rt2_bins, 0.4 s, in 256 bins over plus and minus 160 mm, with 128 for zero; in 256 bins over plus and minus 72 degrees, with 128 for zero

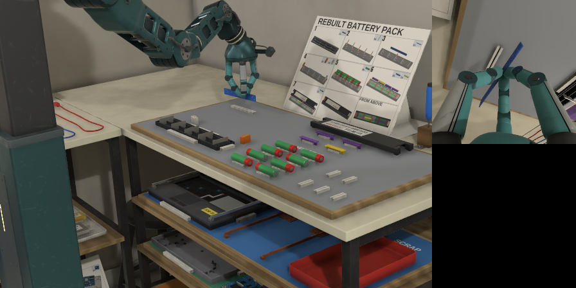R 631 247 82, 0 -1 -100, -100 4 0, 2, tips 0 -11 152, 7 4 152, -7 4 151. Base. Camera -549 -1343 594, 53 79 -32, 81 -58 -6

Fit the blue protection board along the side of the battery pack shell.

0 80 108 135 127 128 126 255 128 128 128 128 128 128 128 128 128 128 128 128
